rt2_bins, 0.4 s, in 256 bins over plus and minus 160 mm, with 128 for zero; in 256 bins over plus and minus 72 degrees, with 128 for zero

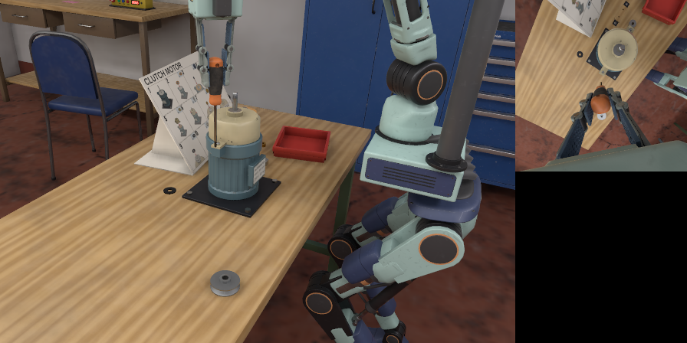R 409 326 348, 1 -3 -100, -68 -73 1, 31. Base. Camera -41 1136 606, 35 -82 -46, -91 -41 4

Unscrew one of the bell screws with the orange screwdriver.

0 134 112 149 127 128 41 255 128 128 128
